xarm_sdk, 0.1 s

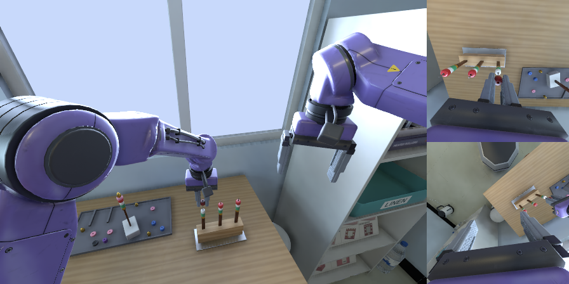R 478 -101 449, 0 0 -100, 0 100 0, 94. L 529 157 221, 0 0 -100, -30 95 0, 17. Base. Camera 138 22 699, 83 21 -51, 24 -97 0
right.set_servo_cartesian([478.3, -100.6, 448.6, 179.8, 0.1, 179.8])
right.set_gripper_position(850)
left.set_servo_cartesian([528.9, 156.8, 221.4, -179.8, -0.1, -162.5])
left.set_gripper_position(152)
base.move(0.0, 0.0, 0.0)

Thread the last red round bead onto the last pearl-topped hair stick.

right.set_servo_cartesian([478.3, -100.4, 448.5, 179.8, 0.0, 179.7])
left.set_servo_cartesian([529.1, 156.8, 204.2, -179.7, -0.1, -162.4])
left.set_gripper_position(0)
